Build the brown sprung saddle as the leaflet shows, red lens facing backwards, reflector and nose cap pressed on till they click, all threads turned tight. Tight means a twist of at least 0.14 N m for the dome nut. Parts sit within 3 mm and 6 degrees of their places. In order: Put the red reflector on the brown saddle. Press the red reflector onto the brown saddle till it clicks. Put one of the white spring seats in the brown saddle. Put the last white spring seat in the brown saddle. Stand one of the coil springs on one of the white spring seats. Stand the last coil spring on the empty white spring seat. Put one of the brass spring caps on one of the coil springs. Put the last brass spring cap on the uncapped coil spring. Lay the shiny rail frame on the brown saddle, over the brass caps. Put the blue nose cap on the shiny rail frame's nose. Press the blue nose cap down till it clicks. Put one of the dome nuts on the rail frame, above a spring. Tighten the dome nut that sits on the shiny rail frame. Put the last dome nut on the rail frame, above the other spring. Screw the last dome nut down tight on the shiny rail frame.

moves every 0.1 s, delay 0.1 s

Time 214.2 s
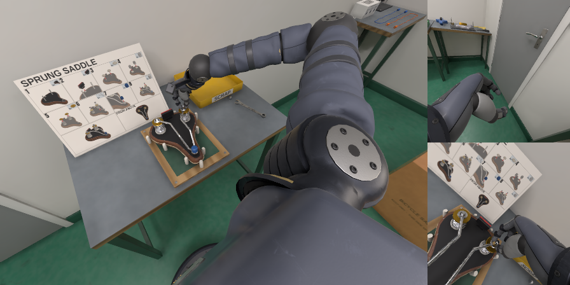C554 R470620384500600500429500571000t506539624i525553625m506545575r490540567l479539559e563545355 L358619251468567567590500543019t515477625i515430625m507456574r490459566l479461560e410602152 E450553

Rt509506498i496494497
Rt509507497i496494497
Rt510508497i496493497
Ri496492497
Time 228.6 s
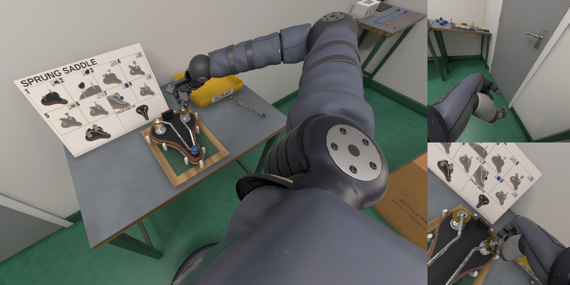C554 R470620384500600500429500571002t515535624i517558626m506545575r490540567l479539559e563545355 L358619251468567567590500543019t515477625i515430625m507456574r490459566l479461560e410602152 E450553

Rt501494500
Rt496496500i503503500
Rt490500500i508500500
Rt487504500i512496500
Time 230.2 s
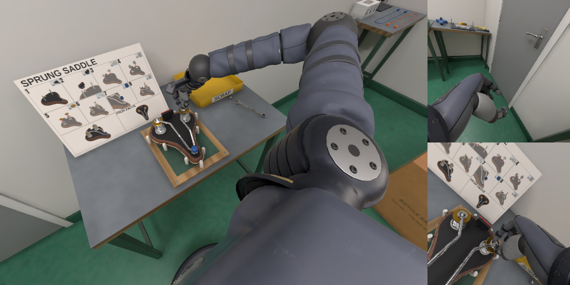C554 R470620384500600500429500571000t511535624i520557626m506545575r490540567l479539559e563545355 L358619251468567567590500543019t515477625i515430625m507456574r490459566l479461560e410602152 E450553

hold
Rt503499500i498502500
Rt502496500i499505500
Rt502494500i499506500
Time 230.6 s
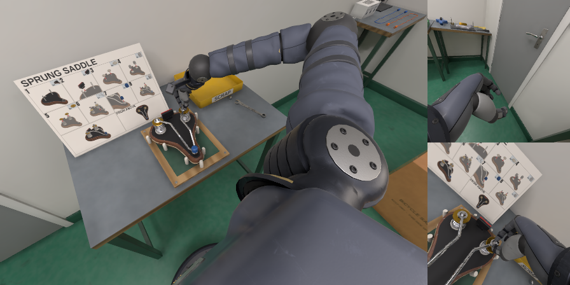C554 R470620384500600500429500571003t516534624i516559626m506545575r490540567l479539559e563545355 L358619251468567567590500543019t515477625i515430625m507456574r490459566l479461560e410602152 E450553

Rt498495500i501504500
Rt492498500i506501500
R500500500t488503500i511497500
Rt488506500i512495500
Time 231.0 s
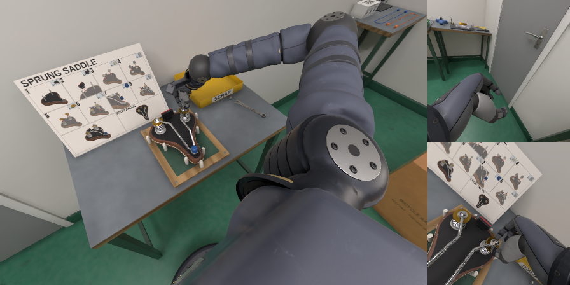C554 R470620384500600500429500571010t512529625i519563626m506545575r490540567l479539559e563545355 L358619251468567567590500543019t515477625i515430625m507456574r490459566l479461560e410602152 E450553

Rt494507499i507494499
Rt501509499i499492498
Rt507511498i494489497
Rt509511498i494489497
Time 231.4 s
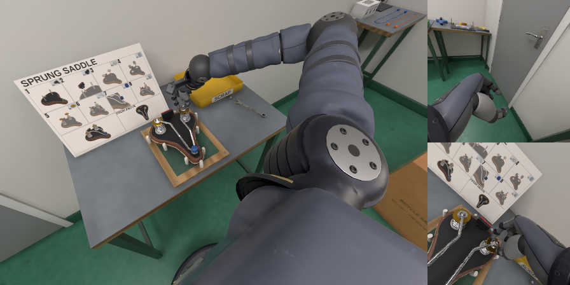C554 R470620384500600500429500571000t505538624i527555625m506545575r490540567l479539559e563545355 L358619251468567567590500543019t515477625i515430625m507456574r490459566l479461560e410602152 E450553

Rt509506500i497494499
Rt509505499
Ri497495498
Rt509506498i496494497
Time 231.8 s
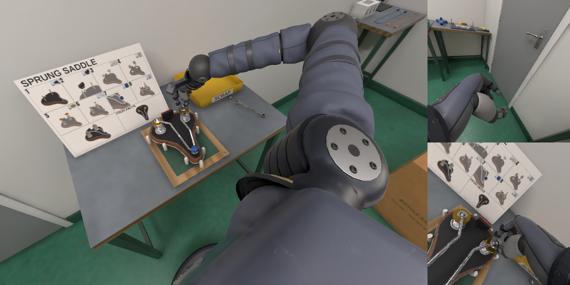C554 R470620384500600500429500571000t507538624i524554626m506545575r490540567l479539559e563545355 L358619251468567567590500543019t515477625i515430625m507456574r490459566l479461560e410602152 E450553

Rt510507497i496494496
Rt510508497i496493497
Rt510509497i496492497
hold
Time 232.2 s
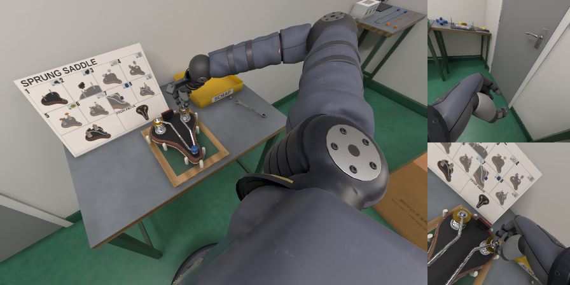C554 R470620384500600500429500571000t511536624i519557625m506545575r490540567l479539559e563545355 L358619251468567567590500543019t515477625i515430625m507456574r490459566l479461560e410602152 E450553

Rt508510497
Rt504497500i499503500
Rt504494500i499506500
Rt502494500i500506500
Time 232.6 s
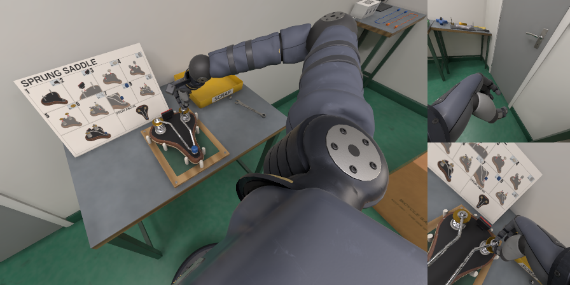C554 R470620384500600500429500571004t515533624i516559626m506545575r490540567l479539559e563545355 L358619251468567567590500543019t515477625i515430625m507456574r490459566l479461560e410602152 E450553

Rt495497500i504504500
Rt489501500i509499500
R500500500t487505500i512495500
Rt491507500i509494500
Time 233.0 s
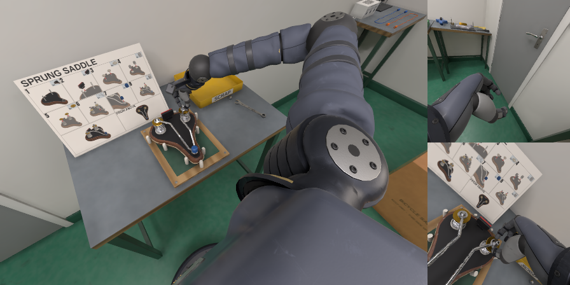C554 R470620384500600500429500571009t509530624i522563626m506545575r490540567l479539559e563545355 L358619251468567567590500543019t515477625i515430625m507456574r490459566l479461560e410602152 E450553

Rt498508499i502493499
Rt505510499i496490498
Rt509511498i494488497
Rt510506499i496493498
